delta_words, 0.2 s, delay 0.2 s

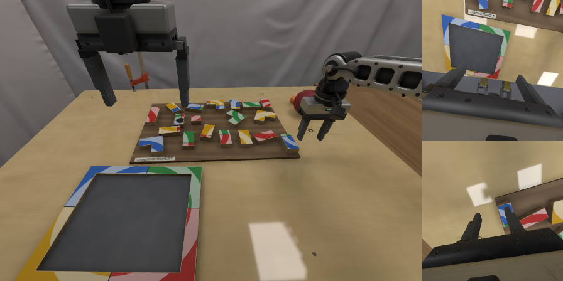R 306 356 440, 0 100 0, -100 0 1, 51. L -102 137 266, 0 100 0, 100 0 -3, 110. Base. Head 2 40. Camera 1205, 0 65 76, 100 0 0

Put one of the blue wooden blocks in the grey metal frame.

R right 1 up 1 near 1 tipaway 0 L right 1 near 1 tipaway 0 B532502546
